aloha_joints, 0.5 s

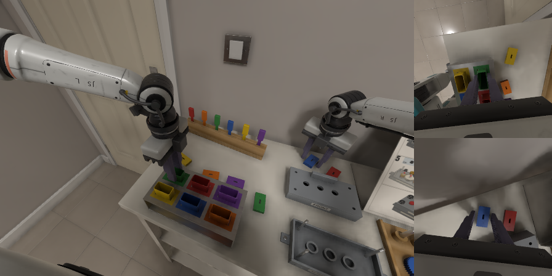R joints 95 20 -121 53 -78 65 -115, 644 -238 16, 15 -10 -98, -55 -83 0, 46. L joints 117 44 -125 117 -79 68 -32, 403 197 85, 0 0 -100, 99 -11 0, 24. Torso joints 389. Base. Camera 149 23 503, 70 21 -69, 28 -96 0
[2.049, 0.760, -2.181, 2.034, -1.370, 1.184, -0.555, 0.19, 1.652, 0.347, -2.113, 0.929, -1.353, 1.137, -2.003, 0.36, 0.389, 0.000, 0.000, 0.000]

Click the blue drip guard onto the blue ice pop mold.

[2.049, 0.760, -2.181, 2.034, -1.370, 1.184, -0.555, 0.36, 1.653, 0.347, -2.113, 0.929, -1.353, 1.138, -2.003, 0.17, 0.389, 0.000, 0.000, -0.001]
